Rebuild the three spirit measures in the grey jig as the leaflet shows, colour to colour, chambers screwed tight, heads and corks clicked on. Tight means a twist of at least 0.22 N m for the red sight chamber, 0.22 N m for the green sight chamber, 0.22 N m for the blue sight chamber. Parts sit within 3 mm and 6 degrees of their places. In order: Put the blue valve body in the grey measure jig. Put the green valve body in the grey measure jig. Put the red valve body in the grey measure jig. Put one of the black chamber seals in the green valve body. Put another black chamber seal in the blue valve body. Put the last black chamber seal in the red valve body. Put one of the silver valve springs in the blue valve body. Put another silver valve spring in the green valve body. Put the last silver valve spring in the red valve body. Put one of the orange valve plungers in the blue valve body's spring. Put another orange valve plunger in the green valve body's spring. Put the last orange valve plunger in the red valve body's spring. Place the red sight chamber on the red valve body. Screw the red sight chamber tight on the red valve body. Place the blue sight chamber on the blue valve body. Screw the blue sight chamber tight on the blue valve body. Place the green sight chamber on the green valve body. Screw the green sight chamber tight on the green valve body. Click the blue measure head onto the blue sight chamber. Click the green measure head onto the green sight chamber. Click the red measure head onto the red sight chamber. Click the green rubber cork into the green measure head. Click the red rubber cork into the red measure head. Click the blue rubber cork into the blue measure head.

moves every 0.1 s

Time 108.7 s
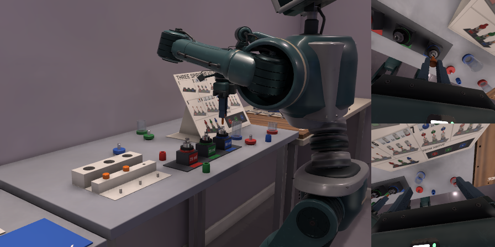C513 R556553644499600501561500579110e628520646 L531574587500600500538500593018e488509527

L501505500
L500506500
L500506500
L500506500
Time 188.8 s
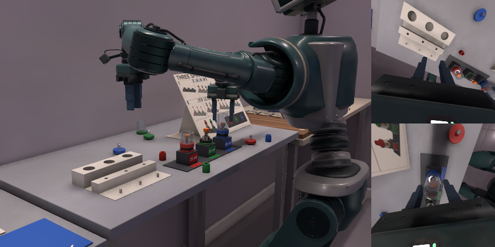C513 R531577588499600501598501479051e584530640 L459554516500600500537500593032e478510445

R500500500500443499500
R500500500500443499500
R500500500500443500500
R500500500500444500500
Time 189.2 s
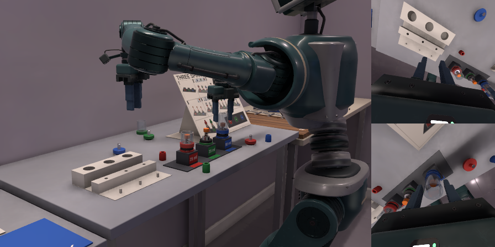C513 R531577588500600501583500556051e584530640 L459554516500600500537500593032e478510445

R500500500500443500500
R500500500500443500500e499496499
R500500500500443500500
R500500500500443500500
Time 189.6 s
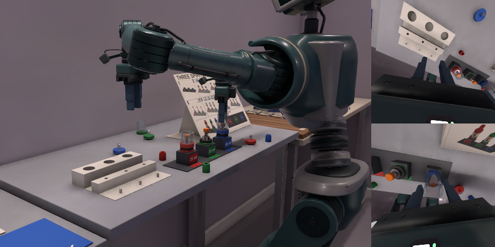C513 R531577588499600501515499599051e584529640 L459554516500600500537500593032e478509445

R500500500500444500500
R500500500500447500500
R500500500500466500500
R500500500500487500500
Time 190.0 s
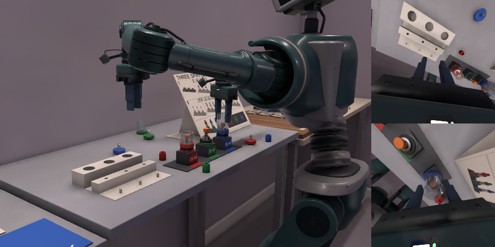C513 R531577588499600501448499586051e584529640 L459554516500600500537500593032e478509445

hold
R500500500500500500460
R500500500500500500460
R500500500500500500460
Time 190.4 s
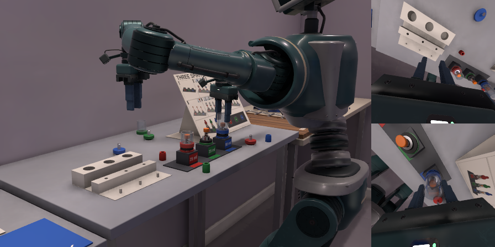C513 R531577588499600501446499584040e584529640 L459554516500600500537500593032e478509445

R501500500500500499460
hold
hold
R501500500500523500500
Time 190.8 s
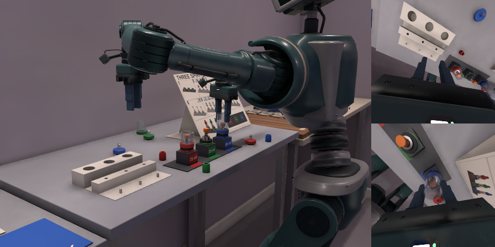C513 R531577588499600501446499584040e584529640 L459554516500600500537500593032e478509445

R500500500500546500500
R500500500500556499500
R500500500500556499500
R501500500500557500500e499498499
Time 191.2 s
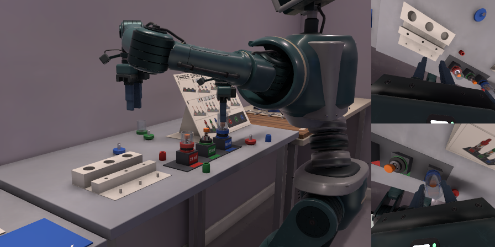C513 R531577588500600501515499599040e584530640 L459554516500600500537500593032e478509445

R501500500500557500500
R501500500500558500500
R500500500500557500500
R500500500500557500500
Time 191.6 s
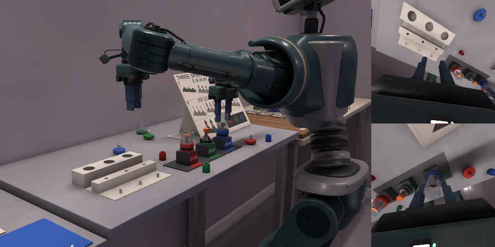C513 R531577588499600501582500557040e584530640 L459554516500600500537500593032e478509445

R500500500500557500500
R500500500500557500500
R500500500500557500500
R500500500500556500500
